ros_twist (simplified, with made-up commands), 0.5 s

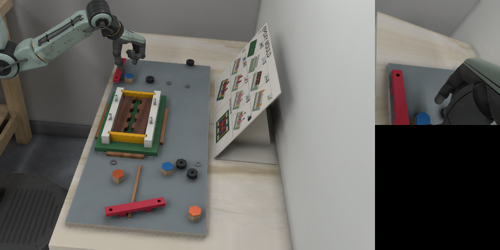R 519 150 94, 0 0 -100, 69 73 0, 24, tips 20 26 148, 20 86 150, 8 52 90, -13 48 80. Base. Camera 681 -1146 892, 4 77 -64, 100 0 7

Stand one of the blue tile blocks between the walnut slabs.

twist: {linear: {x: 0.008, y: 0.003, z: -0.077}, angular: {x: 0.00, y: 0.00, z: 0.02}}
gripper: {position: 0.022}
thumb: {thumb_x: 0.000, thumb_y: 0.005, thumb_z: -0.001}
index: {index_x: 0.000, index_y: -0.006, index_z: 0.000}
middle: {middle_x: 0.000, middle_y: 0.000, middle_z: 0.000}
ring: {ring_x: 0.000, ring_y: 0.000, ring_z: 0.000}
cmd_vel: {linear: {x: 0.000, y: 0.000}, angular: {z: 0.000}}
